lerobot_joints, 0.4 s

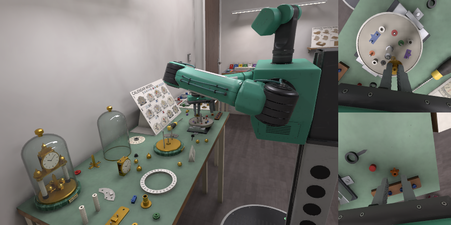R joints 46 76 -51 120 -96 95 -128, 430 -407 891, -12 2 -99, -18 -98 1, 27. L joints 102 -11 -107 81 -75 73 30, 483 -205 934, 0 0 -100, 86 52 0, 11. Torso joints 606. Base. Camera 110 935 1383, 42 -84 -34, -90 -42 -7
{"right_j1.pos": 45.8, "right_j2.pos": 76.1, "right_j3.pos": -51.3, "right_j4.pos": 120.4, "right_j5.pos": -95.6, "right_j6.pos": 95.4, "right_j7.pos": -128.4, "right_grip.pos": 24, "left_j1.pos": 102.4, "left_j2.pos": -11.2, "left_j3.pos": -106.6, "left_j4.pos": 81.3, "left_j5.pos": -74.6, "left_j6.pos": 73.4, "left_j7.pos": 29.6, "left_grip.pos": 10, "t1.pos": 606.4, "forward.pos": 0.0, "left.pos": 0.0, "turn_left.pos": 0.0}

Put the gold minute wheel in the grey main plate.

{"right_j1.pos": 45.8, "right_j2.pos": 76.1, "right_j3.pos": -51.3, "right_j4.pos": 120.4, "right_j5.pos": -95.6, "right_j6.pos": 95.4, "right_j7.pos": -128.4, "right_grip.pos": 24, "left_j1.pos": 102.1, "left_j2.pos": -11.2, "left_j3.pos": -107.1, "left_j4.pos": 82.6, "left_j5.pos": -75.2, "left_j6.pos": 72.6, "left_j7.pos": 30.8, "left_grip.pos": 0, "t1.pos": 606.4, "forward.pos": 0.0, "left.pos": 0.0, "turn_left.pos": 0.0}
